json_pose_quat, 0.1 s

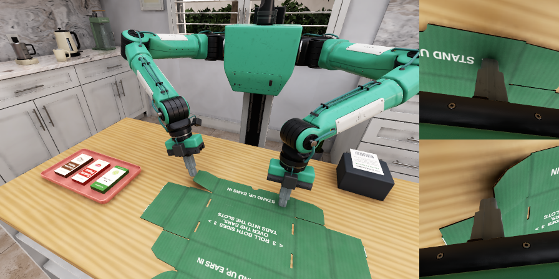R 670 -97 39, 14 31 -94, -3 95 30, 0. L 673 188 16, 14 1 -99, 1 100 1, 0. Base. Camera 1108 124 471, -79 -29 -53, -35 94 0
{"right": {"position": [0.670, -0.097, 0.039], "rotation": [0.072, -0.004, 0.985, 0.155], "gripper": 0.000}, "left": {"position": [0.673, 0.188, 0.016], "rotation": [0.071, 0.007, 0.997, 0.003], "gripper": 0.000}, "base": [0.000, 0.000, 0.000]}

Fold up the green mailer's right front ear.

{"right": {"position": [0.670, -0.073, 0.055], "rotation": [0.071, -0.005, 0.987, 0.147]}, "left": {"position": [0.672, 0.186, 0.010], "rotation": [0.071, 0.007, 0.997, 0.000]}}
